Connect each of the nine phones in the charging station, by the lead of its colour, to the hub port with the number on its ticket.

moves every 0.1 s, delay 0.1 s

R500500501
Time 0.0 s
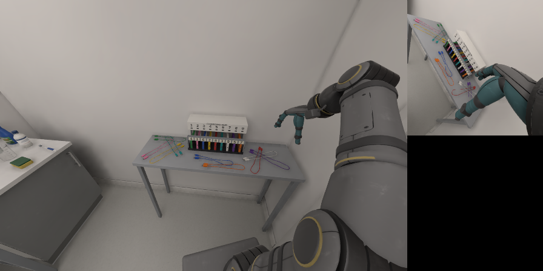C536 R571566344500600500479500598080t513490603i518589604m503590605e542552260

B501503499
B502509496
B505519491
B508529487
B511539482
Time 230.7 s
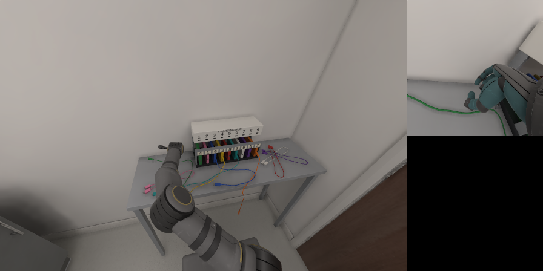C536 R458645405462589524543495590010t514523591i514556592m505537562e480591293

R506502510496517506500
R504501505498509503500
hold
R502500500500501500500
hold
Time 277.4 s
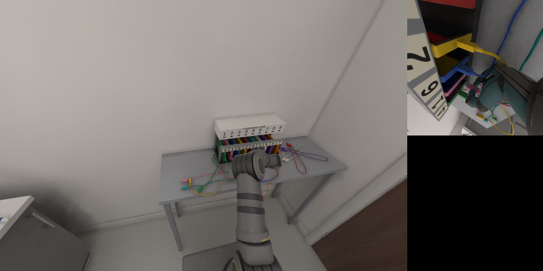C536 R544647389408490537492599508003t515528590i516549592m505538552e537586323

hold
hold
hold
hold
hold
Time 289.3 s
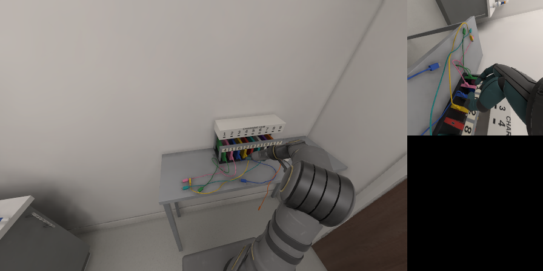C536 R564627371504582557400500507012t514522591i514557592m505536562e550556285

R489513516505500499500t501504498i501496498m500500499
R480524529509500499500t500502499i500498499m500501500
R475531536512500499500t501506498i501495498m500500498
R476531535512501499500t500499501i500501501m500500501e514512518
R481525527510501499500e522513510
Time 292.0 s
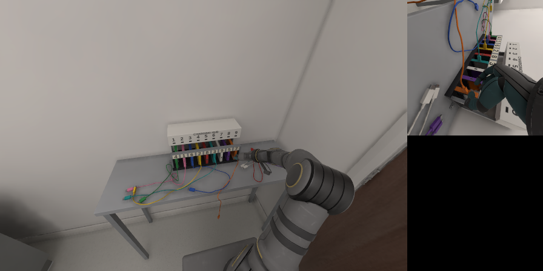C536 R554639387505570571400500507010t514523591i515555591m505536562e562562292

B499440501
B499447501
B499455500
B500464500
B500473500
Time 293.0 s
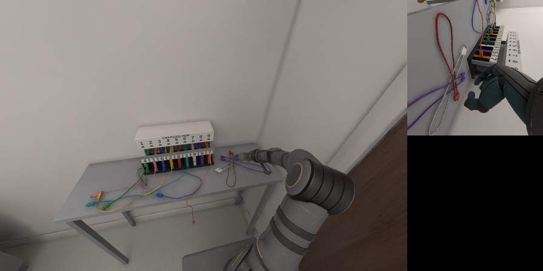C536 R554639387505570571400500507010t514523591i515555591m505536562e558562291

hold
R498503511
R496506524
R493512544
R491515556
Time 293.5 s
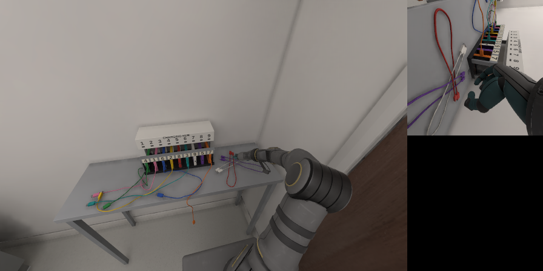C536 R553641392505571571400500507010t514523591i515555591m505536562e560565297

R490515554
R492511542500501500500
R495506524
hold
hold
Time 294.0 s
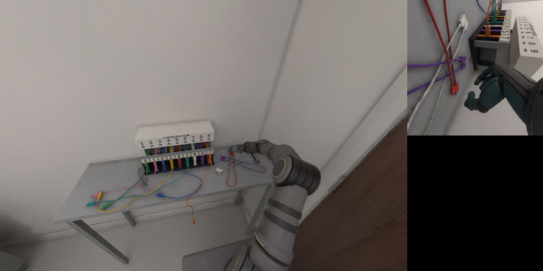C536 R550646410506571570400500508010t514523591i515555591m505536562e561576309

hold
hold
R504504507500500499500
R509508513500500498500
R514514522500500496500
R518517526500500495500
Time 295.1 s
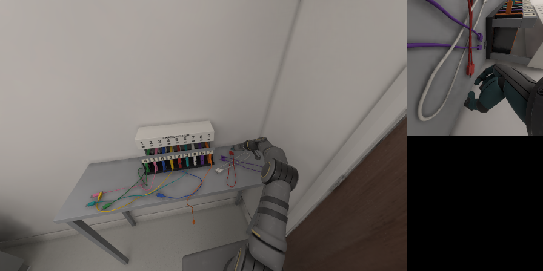C536 R558656424510571570401508507010t514523591i515555591m505536562e561594321

R500511502
R494507501
R488503501
R482501501
R480500501
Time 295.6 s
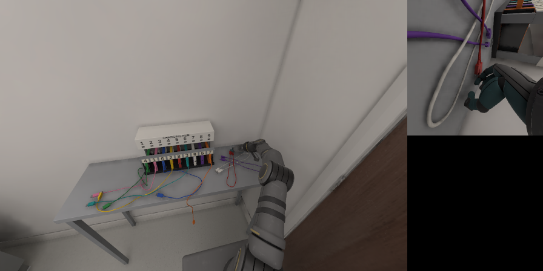C536 R557660425511570570401508507010t514523591i515555591m505536562e560594321

R480500500
R484500498500500501500
R492500494500500503500i499501501
R499500491500500505500
R503501487501500505500
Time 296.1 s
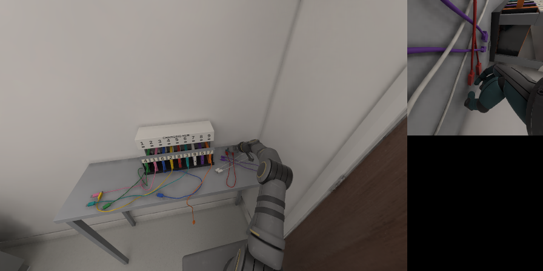C536 R550660424510571570400506507010t514523591i514556592m505536562e560592320

R502501485501500505500
R501501485
R500500488500500503500i500500499
R499501492
R499501496
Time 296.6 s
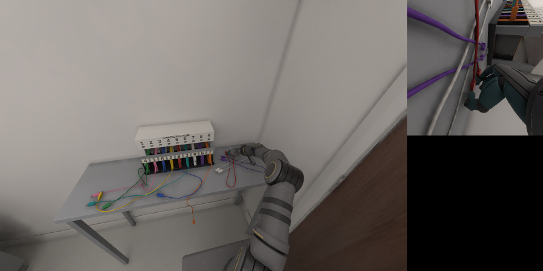C536 R550660418506570571400500508010t514523591i514556592m505536562e564589317

R500501499
hold
hold
R501499499
R502499497
R502499496i500500501
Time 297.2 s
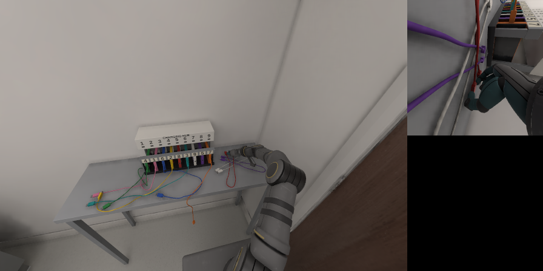C536 R550660417505571571400500508010t514523591i514556591m505536562e564588316

R501500496
R499501497
hold
hold
hold
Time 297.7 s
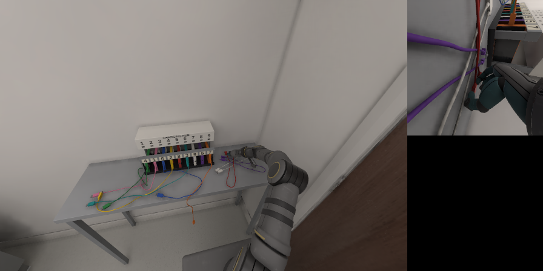C536 R551661416505571571400500508010t514523591i514556592m505536562e565588315

Rt500505500i500494500
hold
Ri501494500
Ri501494499
Rt500499500i500498499
Rt501500498i501496497m500500499
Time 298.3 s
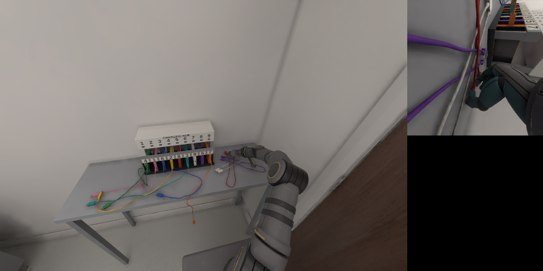C536 R551660416505571571400500508004t514527591i515550592m505536562e565588316

Rt501505496i501493495m500500497
Rt501504497i501495497
R500498500t500504499i500496499m500500497
R500494500i501496499m500500497
R500489500
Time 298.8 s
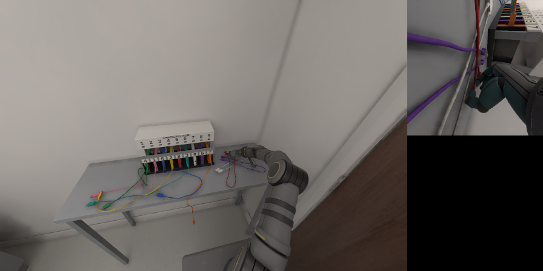C536 R551660416505571571400500508003t515527590i515548591m505537559e565587315

R500483498t501505498i501495498m500500497
R500480497
R500480496
R500484497t500505498m500500498
R500491498
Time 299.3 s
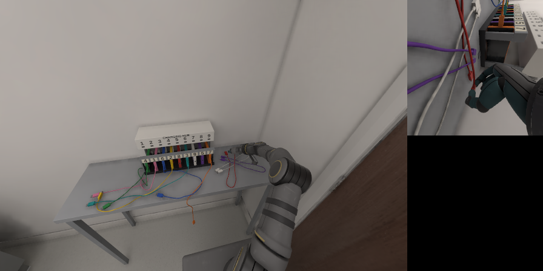C536 R551652415505571571400500508003t515527590i516548592m505537556e563583313

hold
Rm500501498
hold
hold
R498496497501500498500t501507497i501493497
R496491494501500495500t501508497
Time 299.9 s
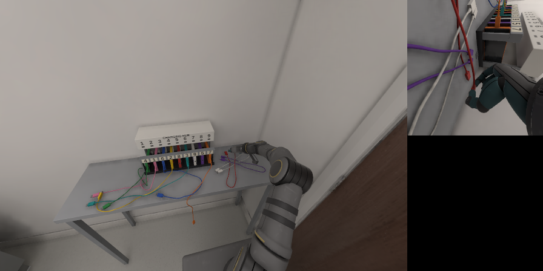C536 R551652415505571571400500508003t515527590i515548592m505538553e563582312

R493481489502500490500i501492496
R489474485502500486500
R486468480503500482500t501509496i502491495
R484465477503500480500t501511495i502490494
R483464476503500478500t502513494i503488493
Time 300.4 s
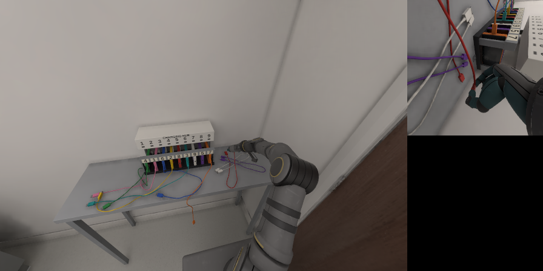C536 R547642409518566573402518508003t515527590i515548592m505538553e555568303

R481464477503500478500t502514493i503487492
R479467478503500478500t502516492i503485491
R476469479503499478500t502517491i503484490
R472473480503499477500
R469475480504498478500i503484489
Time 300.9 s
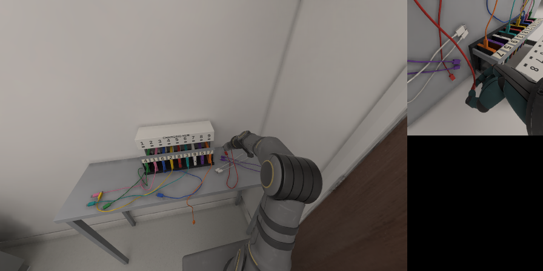C536 R539627399538552576413549509003t515527590i516548592m505538553e539556290

R465479479504498480500
R462483478503498483500t502513493i502487492
R456488476502499487500t501508496i501491495m500500499
R453492474502499489500i501492495
R450494473502499491500
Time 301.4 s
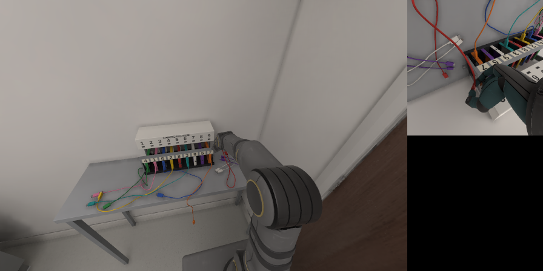C536 R522618389547537580429570510003t515527590i515548592m505538552e531553279

R450497473502499491500
R451500475501499491500
R453506477502499489500
R456513481502498487500
R458520485503497484500
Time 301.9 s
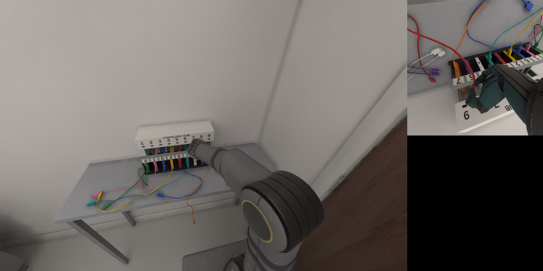C536 R501618378551527582441580511003t515527590i515548592m505538552e527553277

R460526488503496483500
R461529490503496482500
R464530492503496482500
R467530493503496482500
R472529495503496484500t502510495i502490494m500500501
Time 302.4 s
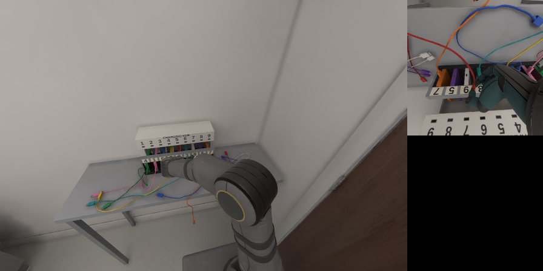C536 R483629373551509586463592512003t515527590i515548592m505538552e515558289

R476528495503496485500t502512494i502489493
R481527497503496487500t502513493i503487492
R484527497502496487500t501511494i501489493
R486525498502496489500t501508497i498492496
R487522499501497490500
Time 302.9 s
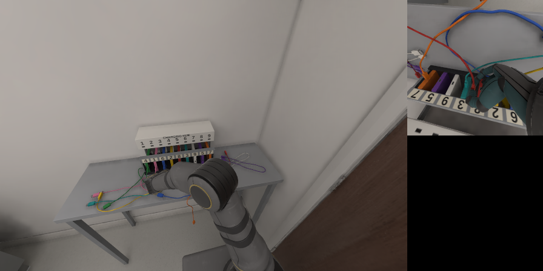C536 R473641371546495589484598514002t515527590i520548592m505538553e503567296

R490517499501498492500t501508497
R494511500i499491495
R497505500500499497500
R500502500
hold
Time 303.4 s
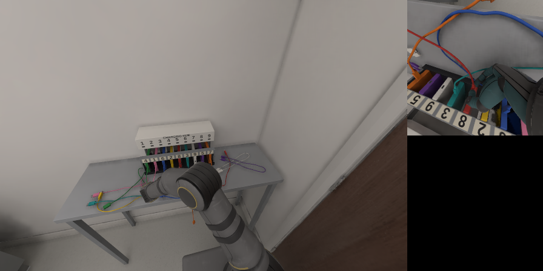C536 R469647370543489590493599515003t514527591i515548593m505538553e499572298

hold
hold
hold
hold
hold
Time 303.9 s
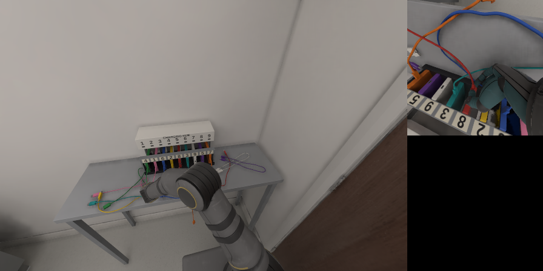C536 R469647370543489590493599515003t514527591i515548593m505538553e499572298

hold
hold
hold
hold
hold
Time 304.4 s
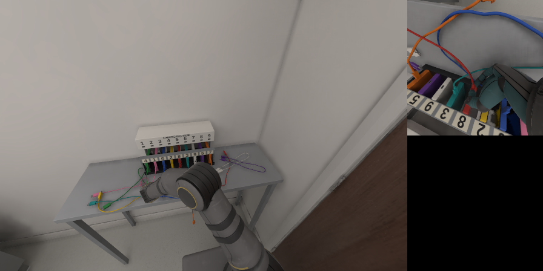C536 R469647370543489590493599515003t514527591i515548593m505538553e499572298

hold
hold
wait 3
R501500503500501500500
R501500506499502500500
R500500510499504500500
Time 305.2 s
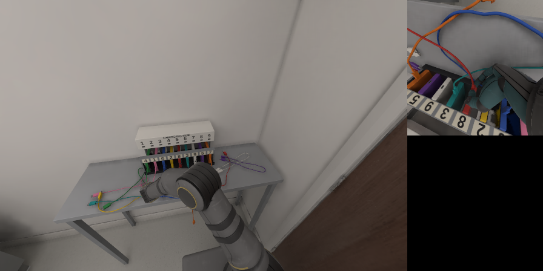C536 R469647371543489589493599515003t514527591i515548593m505538553e498573299

R500500513498504501500
R500500514498505501500
R501500514498505501500
R500500512498504500500
R500499510499503500500
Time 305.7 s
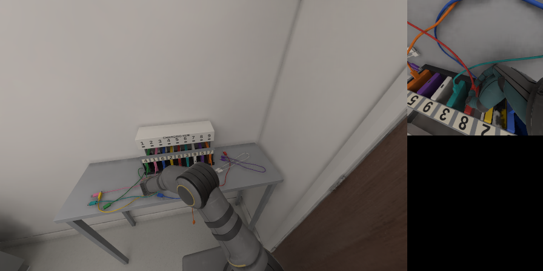C536 R469647376550492586493599513003t514527591i515548593m505538553e497576302

hold
R501499503500501500500
R501500501
hold
R501500500
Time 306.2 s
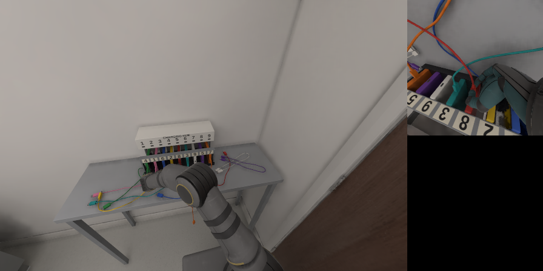C536 R469647378552493585494599512003t514527591i515548593m505538553e497577303

hold
hold
R501499500498501500500
R501499501496501499500
R501499501494501499500
R501500501493501499500
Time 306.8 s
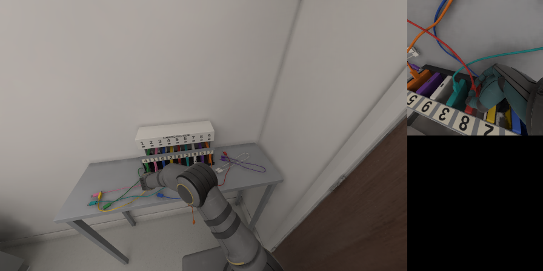C536 R469647378552495585495599509003t514527591i515548593m505538553e497577303

R501500501493502499500
R501500501494502499500
hold
hold
hold
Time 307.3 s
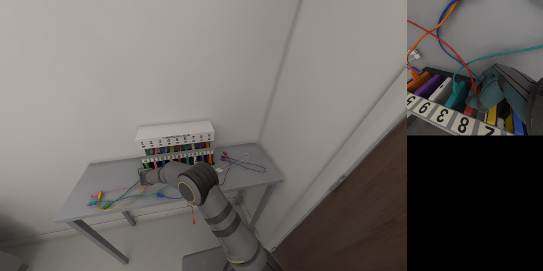C536 R469648378554501584496600501003t515527591i515548593m505538553e498578304

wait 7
R502500501
R501500502
R501500503
R500499505
R500499506t501510495i502490494
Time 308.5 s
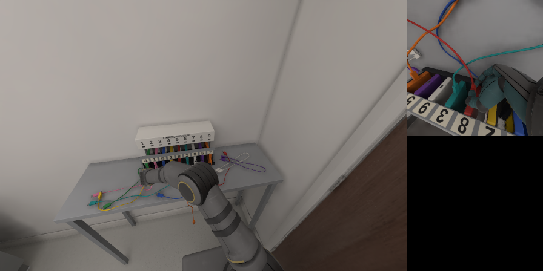C536 R469648379554501584496600501003t515527591i515548593m505538553e498578305

R501499506t501512495i503488493
Rt501513494i503487492
Rt501515493i503485491
Rt501516491i504484489
Rt501518490i504482488
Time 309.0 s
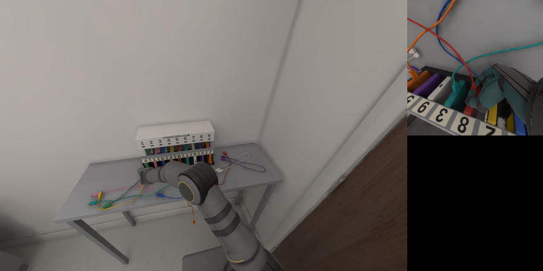C536 R469648379554501584496600501003t515527591i515548592m505538553e498579305

hold
R501499503
hold
hold
hold
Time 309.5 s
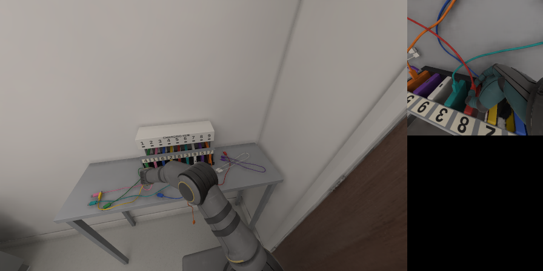C536 R469648379554501584496600501003t515527591i515548593m505538553e498579305

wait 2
R501499500
R502499498
R502500498498500500500
R502500499497501499500t502516491i504484489
R501500500t501512494i502488492m500500499
R500500501t501509496i502490494
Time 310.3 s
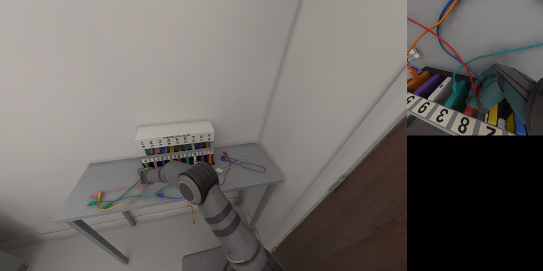C536 R470648379554502584497600499003t514527591i515548593m505538553e498579305

R500500502
R500500503t501511495i501489493
R500500504t501513494i502488492m500500501
Rt501515493i503486491
R501500504t501516491i503485490
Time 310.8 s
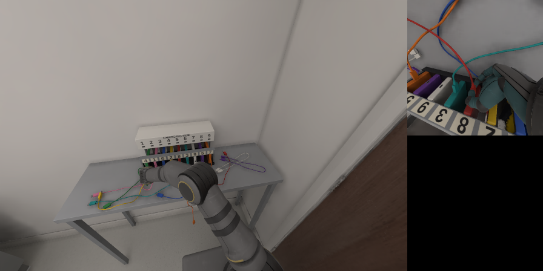C536 R469648379555503584497600499003t515527591i517547592m505538552e497579305

Rt501518490i502484489
Ri503483488
Ri504483488
hold
hold
